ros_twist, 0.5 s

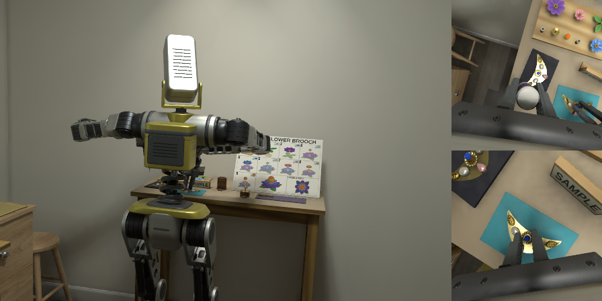R 360 53 23, 23 24 -94, 70 -71 -1, 18. L 385 254 139, 38 4 -92, 9 -100 -1, 30. Base. Camera -1604 -521 492, 97 20 -14, 21 -98 5

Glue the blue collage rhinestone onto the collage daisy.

right_twist: {linear: {x: 0.002, y: -0.013, z: 0.101}, angular: {x: -0.02, y: 0.00, z: -0.11}}
right_gripper: {position: 0.018}
left_twist: {linear: {x: 0.000, y: 0.000, z: 0.000}, angular: {x: 0.00, y: 0.00, z: 0.00}}
left_gripper: {position: 0.028}
cmd_vel: {linear: {x: 0.000, y: 0.000}, angular: {z: 0.000}}
